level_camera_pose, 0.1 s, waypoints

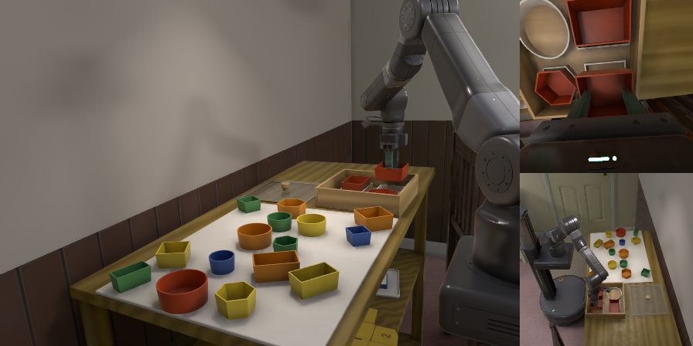R 411 323 1284, 0 100 0, 52 0 85, 59. Base. Camera 1243, -1 24 97, 100 6 0
R603581571500600500552500585059 B500500500

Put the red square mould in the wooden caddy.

R603589571500600500552500585061
